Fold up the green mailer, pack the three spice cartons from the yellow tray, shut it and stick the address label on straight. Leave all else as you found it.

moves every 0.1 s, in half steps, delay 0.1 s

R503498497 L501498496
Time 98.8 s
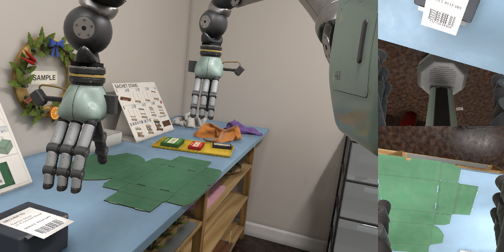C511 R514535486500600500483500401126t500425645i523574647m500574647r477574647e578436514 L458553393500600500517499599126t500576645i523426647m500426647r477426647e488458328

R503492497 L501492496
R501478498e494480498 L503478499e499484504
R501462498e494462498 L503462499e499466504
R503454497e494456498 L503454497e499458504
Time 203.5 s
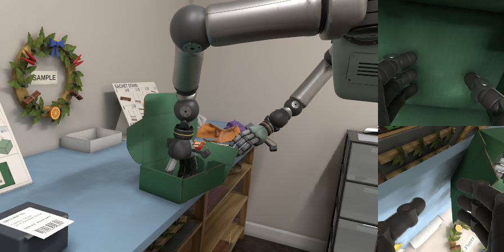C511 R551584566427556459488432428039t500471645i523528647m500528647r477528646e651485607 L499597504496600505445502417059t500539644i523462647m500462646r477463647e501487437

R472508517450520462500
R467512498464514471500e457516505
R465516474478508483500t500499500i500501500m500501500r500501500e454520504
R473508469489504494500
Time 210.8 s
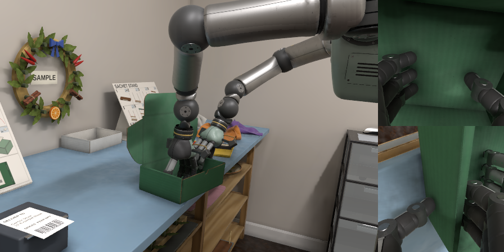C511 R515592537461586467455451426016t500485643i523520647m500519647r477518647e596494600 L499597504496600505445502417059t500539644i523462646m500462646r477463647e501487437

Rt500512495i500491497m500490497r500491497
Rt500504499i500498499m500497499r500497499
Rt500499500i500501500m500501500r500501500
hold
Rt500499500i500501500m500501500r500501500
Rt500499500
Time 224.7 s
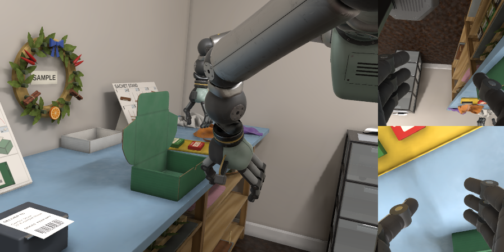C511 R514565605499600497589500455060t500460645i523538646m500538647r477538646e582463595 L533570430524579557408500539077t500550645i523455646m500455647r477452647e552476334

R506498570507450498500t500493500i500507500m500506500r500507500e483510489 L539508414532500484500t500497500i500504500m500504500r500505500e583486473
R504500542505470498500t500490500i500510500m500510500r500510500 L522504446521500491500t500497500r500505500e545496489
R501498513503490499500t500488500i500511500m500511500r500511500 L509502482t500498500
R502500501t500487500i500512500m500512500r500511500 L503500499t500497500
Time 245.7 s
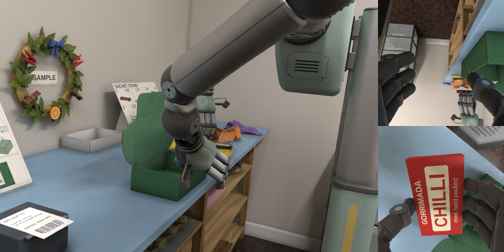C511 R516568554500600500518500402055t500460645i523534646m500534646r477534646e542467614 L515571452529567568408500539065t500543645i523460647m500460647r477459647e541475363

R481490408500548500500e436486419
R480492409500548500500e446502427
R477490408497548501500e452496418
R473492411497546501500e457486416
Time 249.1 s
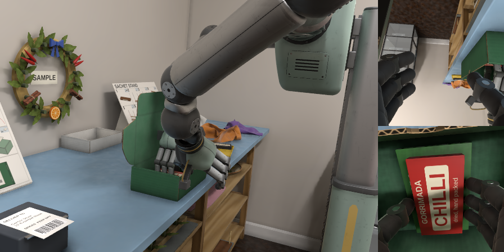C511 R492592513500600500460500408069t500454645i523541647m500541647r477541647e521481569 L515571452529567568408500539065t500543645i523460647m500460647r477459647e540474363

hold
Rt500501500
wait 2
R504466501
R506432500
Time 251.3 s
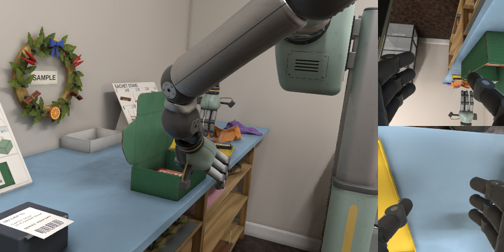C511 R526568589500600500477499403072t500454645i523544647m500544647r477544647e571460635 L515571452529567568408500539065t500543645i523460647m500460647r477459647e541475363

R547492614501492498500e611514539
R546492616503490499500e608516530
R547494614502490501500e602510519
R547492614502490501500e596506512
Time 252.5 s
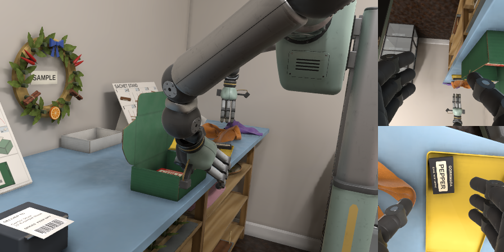C511 R550564647500600500493500400072t500454645i523544647m500544647r477544647e617467643 L515571452529567568408500539065t500543645i523460647m500460647r477459647e540475363

R500506496
R497542497
R493582495e468522505
R491600495t500501500m500499500e463538503 Le504510500
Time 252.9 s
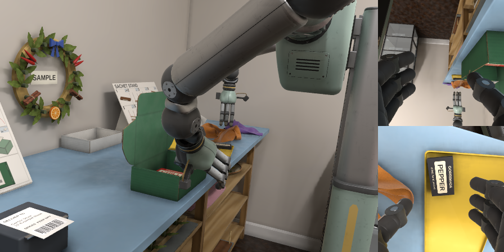C511 R549571647500600500492500400072t500454645i523544647m500544647r477544647e615467643 L515571452529567568408500539065t500543645i523460647m500460647r477459647e540475363

R491598495e463540503 Le495494502
R498582495e468528501
R501562496499500502500
R503536499
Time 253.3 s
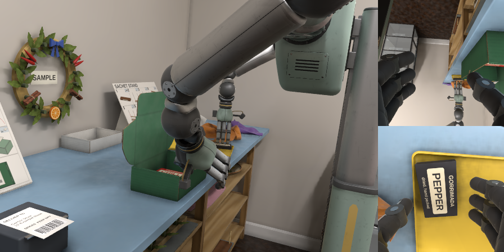C511 R547592646500600500492500400071t500454645i523544647m500544647r477544647e606476643 L515571452529567568408500539065t500543645i523460647m500460647r477459647e540475363

R501518496
R499506487
R494500476
R493498472
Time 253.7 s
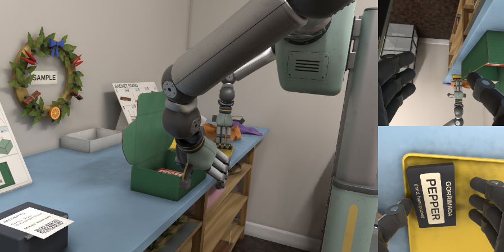C511 R547595644500600500492500400071t500454645i523544647m500543647r477544647e604477643 L515571452529567568408500539065t500543645i523460647m500460647r477459647e540475363

R493498472
hold
R500498494
hold
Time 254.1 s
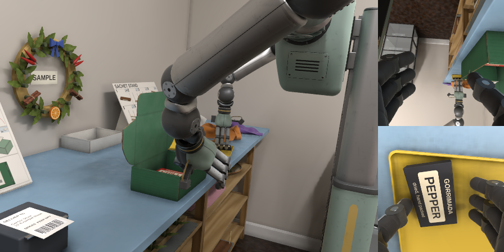C511 R546595640500600500492500400071t500454645i523544647m500544647r477544647e603477643 L515571452529567568408500539065t500543645i523460647m500460647r477459647e540475363

hold
hold
R503504503500498500500
R505508504
R507508505500498500500
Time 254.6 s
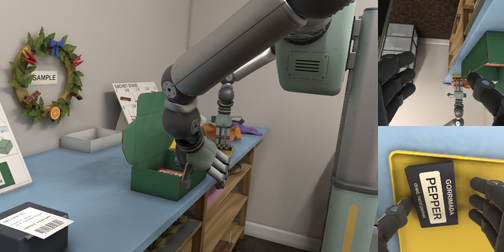C511 R546596641500600500493500400071t500454645i523544647m500544647r477544647e603477643 L515571452529567568408500539065t500543645i523460647m500460647r477459647e540475363

R507508505500498500500
hold
hold
hold
Rt500503500i500496500m500496500r500496500
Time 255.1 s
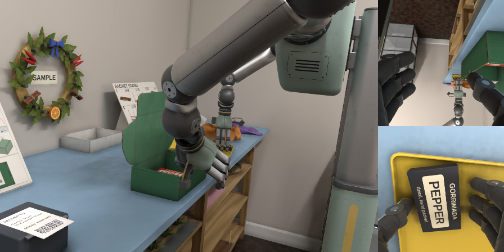C511 R546597641500600500494500400070t500455645i523543647m500543647r477544646e603478643 L515571452529567568408500539065t500543645i523460647m500460647r477459647e540475363

Rt500505500i500495500m500495500r500495500
Ri500495500m500495500
Rt500505500i500495500m500495500r500495500
Rt500505500i500495500m500495500r500495500
Rt500505500i500495500m500495500r500495500
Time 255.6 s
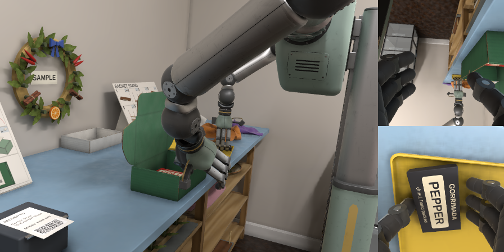C511 R547596641500600500494500400061t500459645i523538647m500538646r477540646e603478643 L515571452529567568408500539065t500543645i523460647m500460647r477459647e540475363

Rt500505500i500495500m500495500r500495500
Rt500505500i500495500m500495500r500495500
Rt500505500i500495500m500495500r500495500
Rt500502500i500495500m500495500r500495500
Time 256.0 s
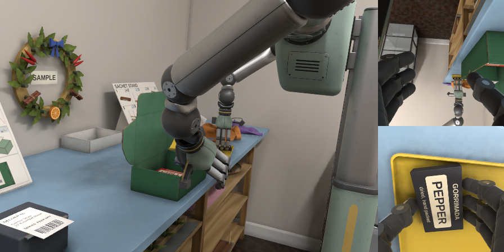C511 R547596641500600500494500400052t500463645i523532647m500533647r477534647e603478643 L515571452529567568408500539065t500543645i523460647m500460647r477459647e540475363

Ri500499500m500499500r500499500
Rt500505499i500499500m500499500r500499500
Rt500509498i500498499m500498499r500498499
Ri500497499m500497499
Rt500509498i500496499m500496499r500496499
Rt500508499m500495500
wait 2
R502482501
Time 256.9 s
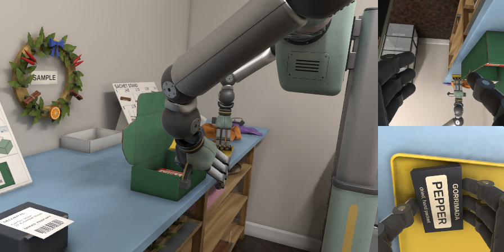C511 R547597641500600500494500400050t500465645i523532646m500533646r477534646e603478643 L515571452529567568408500539065t500543645i523460647m500460647r477459647e540475363

R504458500
R508430496
R511416487
R498428459500502500500
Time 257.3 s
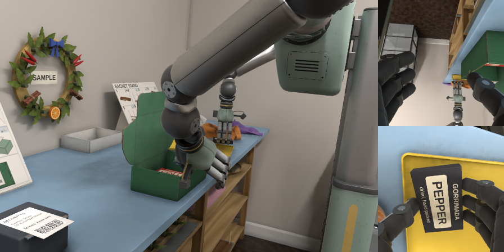C511 R548586641500600500494500400050t500465645i523532646m500533647r477534646e608475643 L515571452529567568408500539065t500543645i523460647m500460647r477459647e540475363

R480454427500504500500e482486502
R467472405500506500500e452486503
R461480394500508500500e434490501
R462482390500508500500e422496498
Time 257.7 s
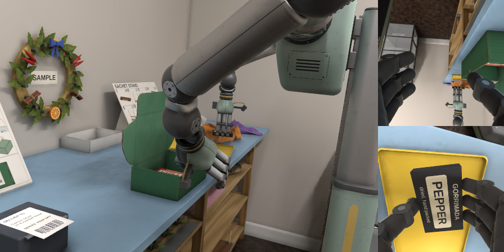C511 R542576621500600500490500401050t500465645i523532646m500533647r477534646e603471643 L515571452529567568408500539065t500543645i523460647m500460647r477459647e540474363

R463482388500508500500e415498494
R463482388498510499500e402498487
R463482388498510499500e395494478 Le497496501
R462484390500508500500e394496469 Le502506501
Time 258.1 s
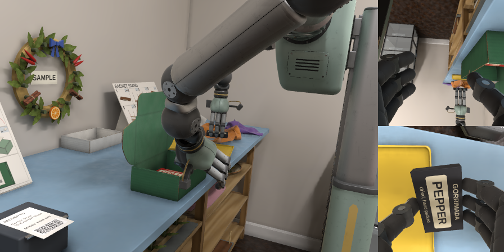C511 R534573599500600500484500401050t500465645i523532646m500533647r477534646e588471641 L515571452529567568408500539065t500543645i523460647m500460647r477459647e540474363

R460486389499508502500e391496459
R460484389497510501500
R462484392498510499500e391486438
R462486390498510499500e389478424
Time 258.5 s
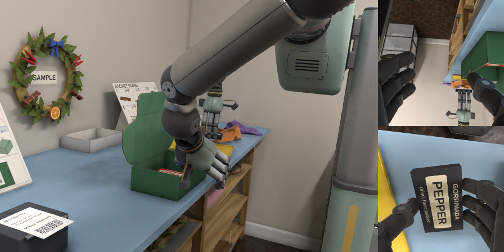C511 R525569572500600500477500403050t500465645i523532646m500533647r477534646e558469629 L515571452529567568408500539065t500543645i523460647m500460647r477459647e541475363

R462488390500510500500e398486419
R462488390499510502500e411498418
R462488390497512501500e417480407
R462488392498512499500e424476401
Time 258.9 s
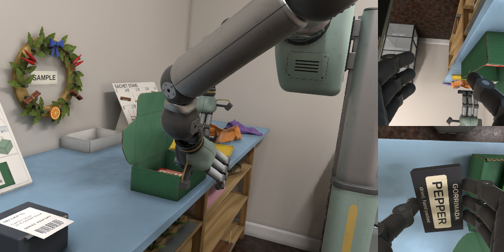C511 R516567548500600500469500405050t500465645i523532646m500533647r477534646e538465610 L515571452529567568408500539065t500543645i523460647m500460647r477459647e541475363

R460490391500510500500e433492400
R460492389499510502500e443508400
R462492392499510502500e452494394
R462494392e459480387
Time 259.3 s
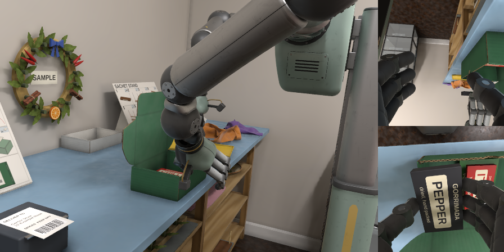C511 R508566526500600500462500407050t500465645i523532646m500533647r477534646e528464593 L515571452529567568408500539065t500543645i523460647m500460647r477459647e541475363

R463496399499502502500e469490394
R480498439
R494498481
hold
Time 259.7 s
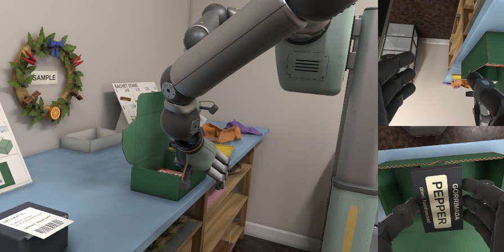C511 R501565508500600501460500408050t500465645i523532646m500533647r477534646e521462572 L515571451529567569408500539065t500543645i523460647m500460647r477459647e541475363

R504498506
hold
hold
R487514506
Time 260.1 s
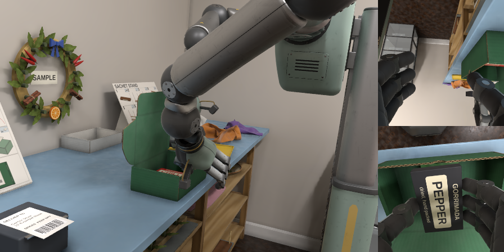C511 R502565509500600500460500408050t500465645i523532646m500533647r477534646e521462572 L515571452529567568408500539065t500543645i523460647m500460647r477459647e541475363

R474528514
R470534519
R468536518
R475540514
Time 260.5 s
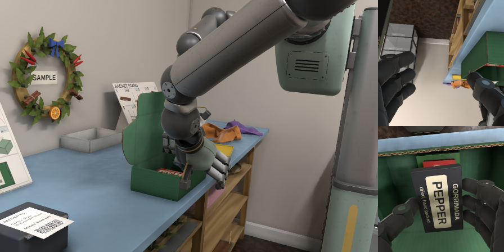C511 R495573512500600500460500408050t500465645i523532646m500533647r477534646e521467572 L515571452529567568408500539065t500543645i523460647m500460647r477459647e541475363

R484542509
R492538504
R500536500
R504534501
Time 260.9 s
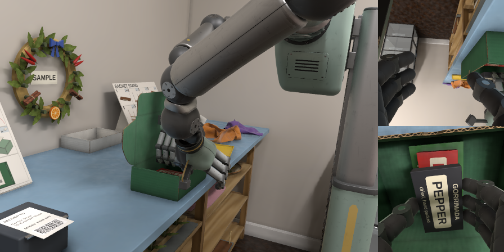C511 R492580513500600500461500408050t500465645i523532646m500533647r477534646e521472570 L515571452529567568408500539065t500543645i523460647m500460647r477459647e541475363

R501530503e498518489
R502526501e500512489
R504520501t500506499i500497500m500496499r500497500
R504510500t500502500i500499500m500499500r500499500
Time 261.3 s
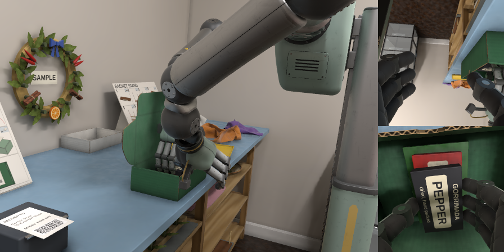C511 R492588513500600500460500408050t500465645i523532646m500533647r477534646e520476569 L515571452529567568408500539065t500543645i523460647m500460647r477459647e540475363

Rt500499500i500501500m500501500r500501500
R502498501
Rt500499500i500501500m500501500r500501500
Rt500499500i500501500m500501500r500501500
Rt500497500i500503500m500503500r500503500
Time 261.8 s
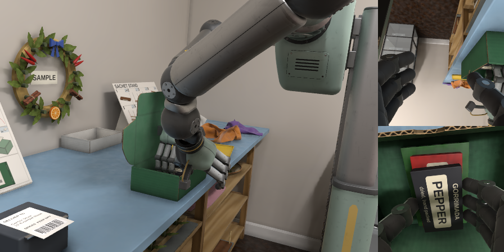C511 R492588513500600500461500408054t500463645i523534646m500535647r477535646e520477568 L515571452529567568408500539065t500543645i523460647m500460647r477459647e540475363

Rt500493500i500507500m500507500r500507500
Rt500494500i500507500r500506500
Rt500496500r500504500
hold
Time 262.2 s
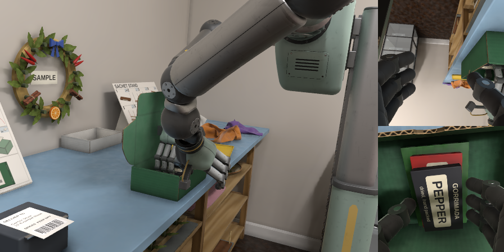C511 R492588513500600500460500408066t500457645i523541646m500541647r477541646e520477568 L515571452529567568408500539065t500543645i523460647m500460647r477459647e540475363

hold
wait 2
R504472501
R506446500
R514438497
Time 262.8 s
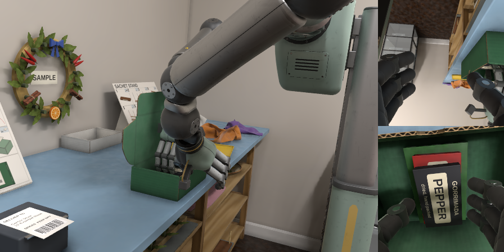C511 R492583513499600500461500408066t500457645i523541646m500541647r477541646e521473570 L515571452529567568408500539065t500543645i523460647m500460647r477459647e540475363

R524440494t500502500i500498500m500498500r500498500
R533440493i500499500m500499500r500499500
R539442493t500505500i500497500m500497500r500497500e504462508
R542444496t500503500e505460510
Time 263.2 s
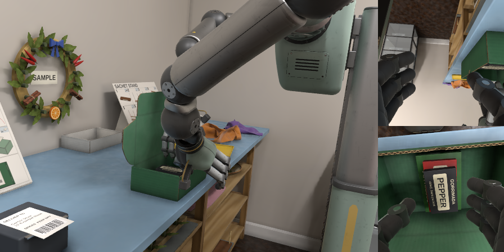C511 R497572512499600500461500408064t500458645i523540646m500540647r477541646e521468572 L515571452529567568408500539065t500543645i523460647m500460647r477459647e540475363

R542446496t500505500i500495500m500495500r500495500
R526466499t500501500i500499500m500499500r500500501
R510488502t500504499i500498500m500498500r500498500
Rt500501500r500499500
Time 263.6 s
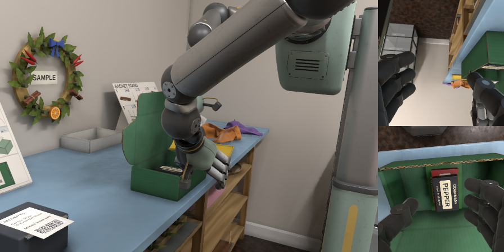C511 R504563511499600500460500408057t500462645i523537647m500537647r477538647e522461575 L515571452529567568408500539065t500543645i523460647m500460647r477459647e540475363

Rt500501500r500499500
Rt500501500i500499500m500499500r500499500
B494503500
Rt500505500i500498500m500497500r500498500 B483509500
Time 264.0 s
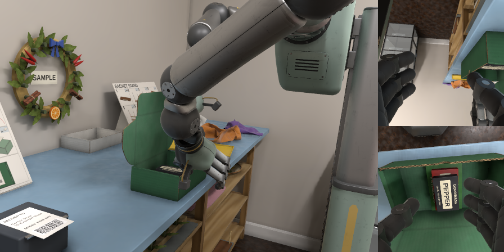C511 R504563511500600500460500408055t500463645i523536647m500536647r477537647e523461574 L515571451529567568408500539065t500543645i523460647m500460647r477459647e541475363

Rt500501500i500499500m500499500r500499500 B470515499
Rt500502500i500499500m500499500r500499500 B460520499
Rt500499500i500499500m500499500r500498500 B451524499
R505498498 B446527499
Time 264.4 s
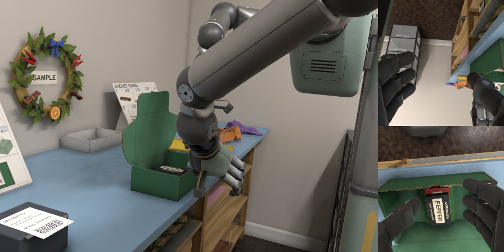C511 R514563499500600500460500408052t500465645i523535647m500535647r477536647e530461565 L525571440529567568408500540065t500543645i523460647m500460647r477459647e549475354

B444528499
Rt500499500 B446528499
B450526499
B456522500
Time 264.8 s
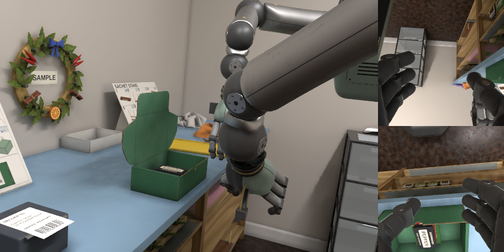C511 R531563478499600500460500408052t500465645i523535647m500534647r477534647e548461545 L542571419530567568408500540065t500543645i523460647m500460647r477459647e565475333

B466517500
B476512500
B488506500
hold
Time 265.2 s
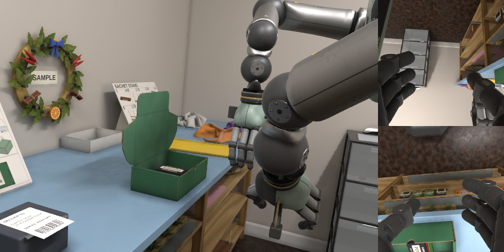C511 R542563466499600500460500408052t500464645i523535647m500534647r477534647e559461531 L552571407529567568408500540065t500543645i523460647m500460647r477459647e576475320

hold
R496488552500482500500 L468480539484490503500t500498500i500502500m500502500r500502500 B500500500
R496472597500464500500t500502500i500498500m500498500r500498500 L440460569468480505500t500496500
R500464615500458500500i500499500r500499500 L432450584464476506500t500488498i500506499m500506499r500506499
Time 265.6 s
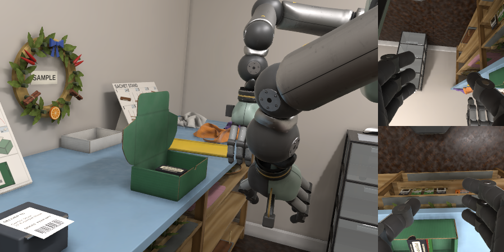C511 R540561474500600500468500405052t500464645i523535647m500534647r477534647e561459534 L546569413526572564406502535064t500542645i523460647m500460647r477459647e575475319

R498466619500456500500t500506499i500497499m500497499r500497499e547456586 L431452587462474505500t500498500i500502500m500502500r500502500
R494468619500456500500t500502500i500497500m500498500r500498500e552458579 L427454586462474505500t500497500i500504500m500504500r500504500
R492468619500456500500t500503500i500498500m500498500e556462574 L423454586464474506500t500497500
R494468618501458498500t500500501e558464567 L425454587464474506500t500499500i500501500m500501500r500501500
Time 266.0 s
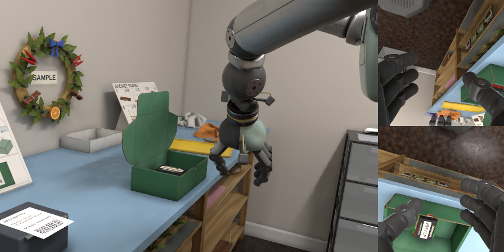C511 R538553503499600499505499400046t500468645i523532646m500532647r477532646e574448558 L528558433512590542401507513054t500536645i523465646m500465646r477464647e543471335

R495468616501458498500 L427452586462474505500t500496500i500503500m500503500r500504500e367440649
R496466614500456500500t500503500i500498500m500498500r500498500 L429452587461476507500t500496500i500505500m500505500r500505500e386432667
R497466616500456500500t500502500i500499500r500499500 L428452589461476507500t500495500e410432678
R496468614502458501500t500501500i500501500m500499500 L434456586464476506500t500496500i500505500m500505500r500505500e439438680
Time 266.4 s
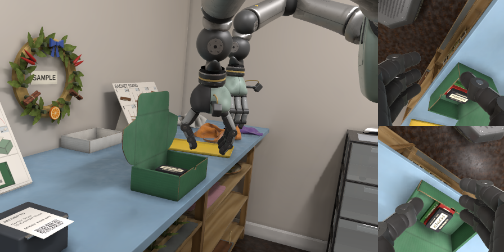C511 R537547524500600499533499406044t500469645i523531646m500530647r477531647e584443568 L513549449504598520400505496048t500533645i523468646m500468646r477467647e523461359

R494470607502460501500t500504499i500498500m500498500r500498500 L436458581466476504500t500497500i500501500m500501500r500502500e466432677
R498480568500474500500t500501500r500497500 L460472551478484502500t500499500e487452619
R502492522t500503500i500499500r500499500 L487488519t500499500i500501500m500501500r500501500
Rt500499500i500499500r500499500 Lt500492498i500504499m500504499r500505499
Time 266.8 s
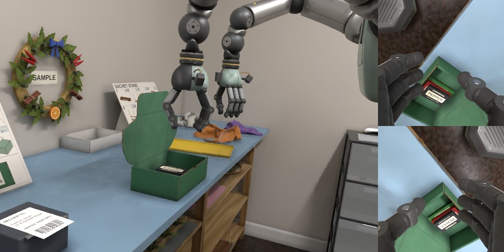C511 R535542544500600498554499416039t500471645i523529646m500528647r477529647e595439576 L501542463501600499402501481043t500530645i523470646m500470646r477470647e514448393

Ri500498500r500499500 Lt500499500i500501500m500501500r500501500
Rt500499500 Lt500498500i500501500m500501500r500501500
Ri500499500 Lt500503501
hold
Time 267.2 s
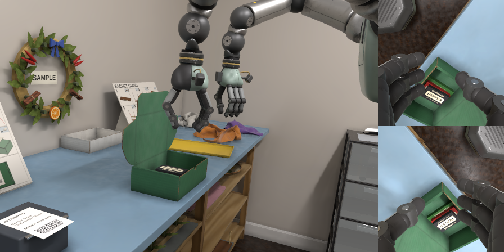C511 R535542542500600499554499416040t500470645i523528646m500528647r477528647e594439575 L501542462501600500402501481038t500528645i523472646m500472646r477472646e514448393

R501500503
Lt500501500
hold
hold
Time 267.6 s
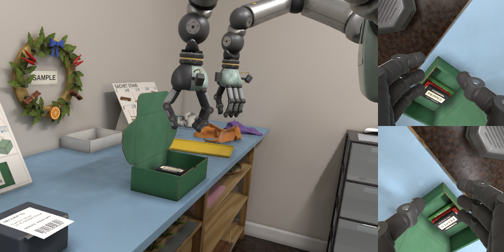C511 R535542543500600499553499415040t500470645i523528646m500528647r477528647e594439575 L501542462501600500402501482040t500529645i523472646m500472646r477472647e514448393

hold
R468492516493488508500t500501500i500499500m500499500r500499500 L467492513511516500500t500499500e504486500
R434486533486476516500m500498500r500498500 L429486529522530500500t500496499i500501500m500501500r500502500e505484498
R423484542482472519500t500503500 L415482534526536499500t500499500r500501500e500498500
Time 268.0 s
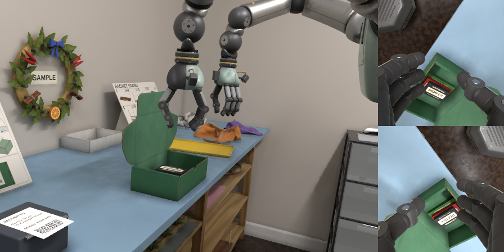C511 R528541546495600494561498421039t500471645i523527646m500528647r477527647e595440576 L494541465501600507400502493039t500529645i523472646m500472646r477472647e514445392

R420484543482472519500t500501500 L415484534527536497500t500499500e495512507
R421482541482472519500t500502500i500499500m500499500r500499500 L415486534527536497500t500495499i500502500m500502500r500502500e494516517
R421482539483470522500t500505499i500497500m500497500r500497500 L415484534526536499500t500499500e494512534
R424484538483472522500t500501500i500501500m500499500r500500501 L417482533526536499500t500498500i500501500m500501500
